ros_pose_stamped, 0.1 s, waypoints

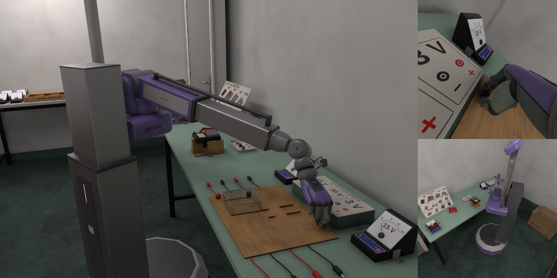R 106 -858 27, 0 0 -100, -46 -89 1, 14, tips 15 33 122, 24 62 123, 6 62 123, -8 30 72, -17 31 63. Base. Camera -777 -1274 606, 67 68 -31, 71 -71 -4
pose: {position: {x: 0.1057, y: -0.8579, z: 0.0270}, orientation: {x: 0.971, y: -0.238, z: -0.001, w: 0.002}}
gripper: {position: 0.0141}
thumb: {thumb_x: 0.0148, thumb_y: 0.0332, thumb_z: 0.1216}
index: {index_x: 0.0240, index_y: 0.0621, index_z: 0.1227}
middle: {middle_x: 0.0061, middle_y: 0.0623, middle_z: 0.1231}
ring: {ring_x: -0.0082, ring_y: 0.0296, ring_z: 0.0719}
little: {little_x: -0.0169, little_y: 0.0311, little_z: 0.0633}
base: {forward: 0.0000, left: 0.0000, turn_left: 0.000}

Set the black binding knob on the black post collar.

pose: {position: {x: 0.1056, y: -0.8579, z: 0.0419}, orientation: {x: 0.973, y: -0.233, z: 0.002, w: 0.000}}
gripper: {position: 0.0008}
thumb: {thumb_x: 0.0151, thumb_y: 0.0401, thumb_z: 0.1193}
index: {index_x: 0.0233, index_y: 0.0576, index_z: 0.1218}
middle: {middle_x: 0.0060, middle_y: 0.0584, middle_z: 0.1209}
ring: {ring_x: -0.0081, ring_y: 0.0283, ring_z: 0.0670}
little: {little_x: -0.0159, little_y: 0.0310, little_z: 0.0593}
base: {forward: -0.0006, left: 0.0002, turn_left: 0.000}
